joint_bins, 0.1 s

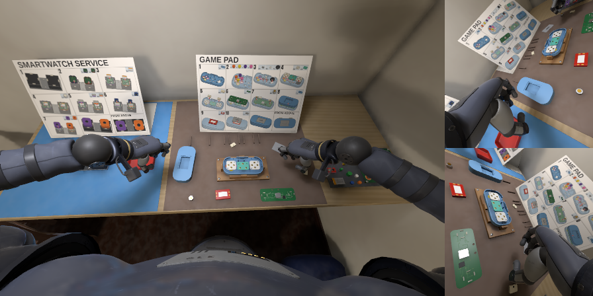R joints 25 62 -50 117 58 -47 -1, 436 -217 64, -1 -1 -100, 68 73 -1, 21, tips 16 22 106, 17 72 108, 6 44 74, -10 40 64, -21 39 59. L joints 43 78 -74 132 41 -41 34, 390 237 103, 0 0 -100, -83 55 0, 22, tips 16 -21 106, 17 -73 108, 6 -44 74, -10 -41 66, -22 -39 59. Torso joints 816. Base. Head 4 58. Camera 119 4 651, 53 4 -85, 7 -100 0

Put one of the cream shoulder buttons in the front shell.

131 133 128 115 166 124 75 58 128 128 128 128 128 128 128 128 128 128 128 128 128 128 128 128 128 128 128 128 128 128 60 128 128 128 128 128 128 128 128 128 128 128 128 128 128 128 128 128 128 128 128 128
